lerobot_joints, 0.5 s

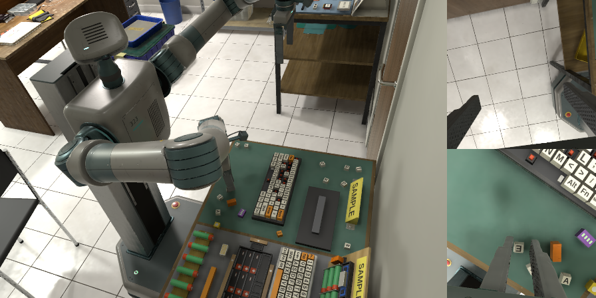R joints 113 9 -116 133 -94 58 94, 387 9 40, 8 5 -100, 46 -89 0, 26. L joints 124 78 -95 109 107 -114 35, 443 506 268, 0 0 -100, 0 -100 0, 128. Torso joints 602. Base. Camera 768 -665 972, -35 62 -70, 92 38 -13
{"right_j1.pos": 113.4, "right_j2.pos": 8.6, "right_j3.pos": -116.3, "right_j4.pos": 133.1, "right_j5.pos": -93.8, "right_j6.pos": 58.3, "right_j7.pos": 94.3, "right_grip.pos": 20, "left_j1.pos": 123.9, "left_j2.pos": 77.8, "left_j3.pos": -94.8, "left_j4.pos": 109.4, "left_j5.pos": 106.9, "left_j6.pos": -114.1, "left_j7.pos": 34.9, "left_grip.pos": 100, "t1.pos": 602.5, "forward.pos": 0.0, "left.pos": 0.0, "turn_left.pos": 0.0}

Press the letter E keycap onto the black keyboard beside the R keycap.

{"right_j1.pos": 111.7, "right_j2.pos": 7.6, "right_j3.pos": -117.6, "right_j4.pos": 133.5, "right_j5.pos": -97.4, "right_j6.pos": 58.0, "right_j7.pos": 93.5, "right_grip.pos": 20, "left_j1.pos": 123.8, "left_j2.pos": 77.9, "left_j3.pos": -94.8, "left_j4.pos": 109.4, "left_j5.pos": 106.9, "left_j6.pos": -114.0, "left_j7.pos": 34.9, "left_grip.pos": 100, "t1.pos": 602.7, "forward.pos": 0.0, "left.pos": 0.0, "turn_left.pos": 0.0}
